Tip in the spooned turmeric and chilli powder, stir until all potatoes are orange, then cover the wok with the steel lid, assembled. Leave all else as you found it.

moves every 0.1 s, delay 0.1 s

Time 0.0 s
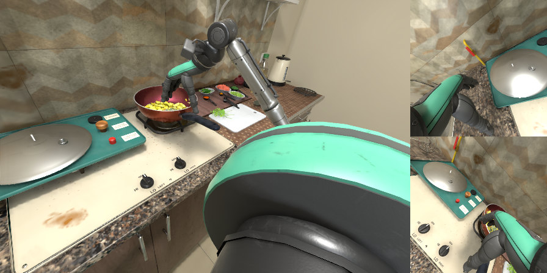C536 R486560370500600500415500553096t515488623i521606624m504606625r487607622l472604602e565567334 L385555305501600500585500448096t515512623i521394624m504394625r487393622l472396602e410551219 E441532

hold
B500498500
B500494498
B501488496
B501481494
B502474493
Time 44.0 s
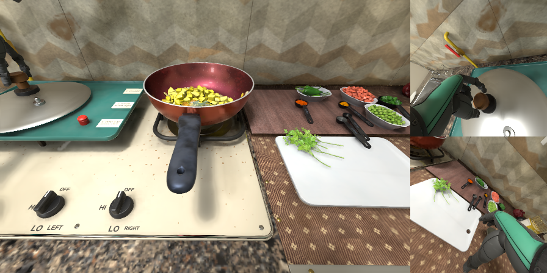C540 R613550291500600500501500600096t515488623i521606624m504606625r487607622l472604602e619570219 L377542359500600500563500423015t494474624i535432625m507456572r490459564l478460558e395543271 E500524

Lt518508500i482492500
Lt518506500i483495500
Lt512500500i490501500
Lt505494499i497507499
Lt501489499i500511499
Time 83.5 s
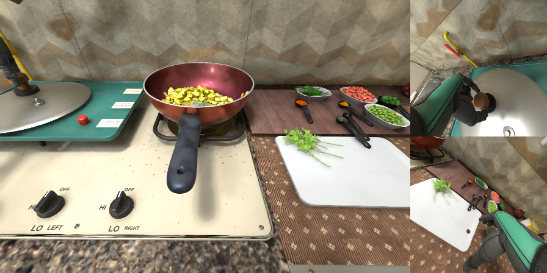C540 R613550291500600500501500600096t515488623i521606624m504606625r487607622l472604602e619570219 L377543358500600500563500423026t516480624i514423625m507456571r490460565l479460558e394544270 E500524

Lt501489498i501511499
Lt498491499i502509499
Lt496491499i503509499
Lt495490498i505509498
Lt493489498i506509498
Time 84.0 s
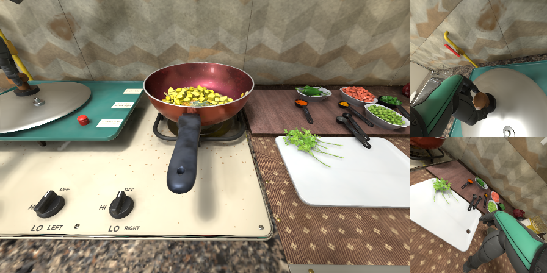C540 R613550291500600500501500600096t515488623i521606624m504606625r487607622l472604602e619570219 L377542358500600500563500423021t515477624i515427625m507456571r490460565l479460558e394544270 E500524

Lt492488498i507510498
Lt493487499i507512498
Lt495486499i506512498
Lt497486499i504513498
Lt499487499
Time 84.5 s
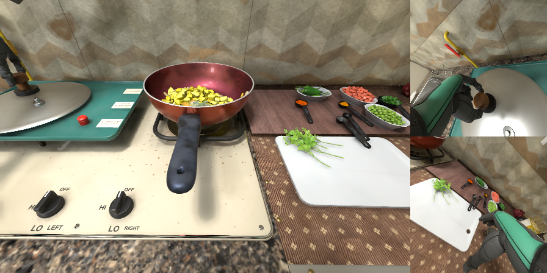C540 R613550291500600500501500600096t515488623i521606624m504606625r487607622l472604602e619570219 L377542358500600500564500423015t502473624i529431625m507456571r490460565l479460558e394544270 E500524

Lt495499500i503501500
Lt495503500i503497500
Lt498504500i501496500
Lt506507500i495493500
Lt515509500i486492500
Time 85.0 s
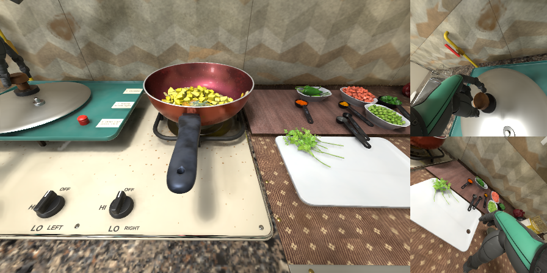C540 R613550291500600500501500600096t515488623i521606624m504606625r487607622l472604602e619570219 L377543358500600500563500423014t494472624i535431625m507456571r490460565l479460558e394544270 E500524

Lt520508500i482493500
Lt516504499i486498500
Lt509497499i493503500
Lt502491499i498509499
Lt500489499i500511499
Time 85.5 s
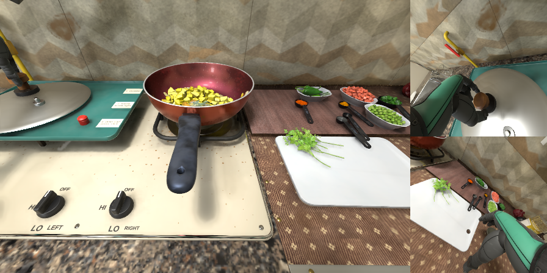C540 R613550291500600500501500600096t515488623i521606624m504606625r487607622l472604602e619570219 L377543358500600500563500423025t517480624i515424625m507456571r490460565l479460558e394544270 E500524

Lt498490499i501509499
Li502509499
Lt497491498
Lt496491498i503509498
Lt495491498i504509498
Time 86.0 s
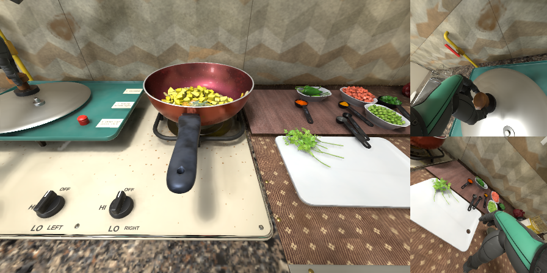C540 R613550291500600500501500600096t515488623i521606624m504606625r487607622l472604602e619570219 L377542358500600500563500423021t515477624i515427625m507456571r490460565l479460558e394544270 E500524

Lt496490498i505509498
Lt496490498i504509498
Lt497490498i503509498
Li502509498
Lt498500500i502499500
